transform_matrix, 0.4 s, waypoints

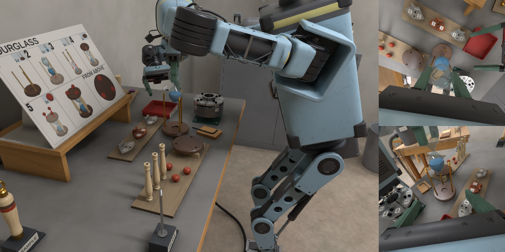R 514 17 131, -51 72 -47, 82 58 0, 110. L 444 120 229, 1 0 -100, 12 -99 0, 48. Base. Camera 198 1089 559, 17 -87 -47, -98 -20 1
right matrix: -0.274 0.815 -0.511 0.514 0.386 0.579 0.718 0.017 0.881 0.000 -0.473 0.131; gripper: 0.110
left matrix: 0.993 0.117 0.007 0.444 0.117 -0.993 -0.003 0.120 0.007 0.004 -1.000 0.229; gripper: 0.048
base: 0.000 0.000 0.000

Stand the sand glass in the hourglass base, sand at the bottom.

right matrix: -0.274 0.815 -0.511 0.514 0.386 0.580 0.718 0.017 0.881 -0.001 -0.473 0.131
left matrix: 0.993 0.117 0.008 0.444 0.117 -0.993 -0.004 0.119 0.008 0.005 -1.000 0.151; gripper: 0.043
